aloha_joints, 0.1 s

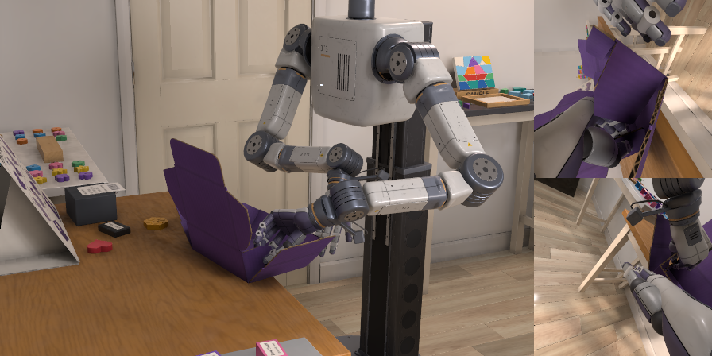R joints 33 -8 -90 94 -2 -79 60, 308 242 818, 5 4 -100, 79 60 7, 30, tips 55 104 75, 27 144 97, 4 154 102, -17 140 103, -40 123 85. L joints 3 47 -11 99 91 -45 -117, 550 295 870, 78 -6 -63, 8 100 0, 0, tips 16 -39 124, 23 -51 125, 4 -51 125, -13 -50 122, -28 -49 109. Torso joints 746. Base. Camera 1378 1544 1493, -53 -80 -28, -83 55 0
[0.054, 0.823, -0.193, 1.720, 1.580, -0.790, -2.047, 0.00, 0.016, -0.039, 0.124, 0.023, -0.051, 0.125, 0.004, -0.051, 0.125, -0.013, -0.050, 0.122, -0.028, -0.049, 0.109, 0.573, -0.141, -1.573, 1.645, -0.029, -1.380, 1.045, 0.31, 0.055, 0.104, 0.075, 0.027, 0.144, 0.097, 0.004, 0.154, 0.102, -0.017, 0.140, 0.103, -0.040, 0.123, 0.085, 0.746, 0.000, 0.000, 0.000]

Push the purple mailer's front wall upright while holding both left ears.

[0.055, 0.822, -0.193, 1.717, 1.582, -0.792, -2.048, 0.01, 0.019, -0.070, 0.108, 0.019, -0.034, 0.117, 0.005, -0.043, 0.120, -0.011, -0.044, 0.119, -0.028, -0.049, 0.109, 0.576, -0.141, -1.569, 1.647, -0.025, -1.382, 1.043, 0.31, 0.055, 0.104, 0.075, 0.027, 0.144, 0.096, 0.004, 0.153, 0.102, -0.018, 0.144, 0.097, -0.040, 0.123, 0.085, 0.745, 0.000, 0.000, 0.000]
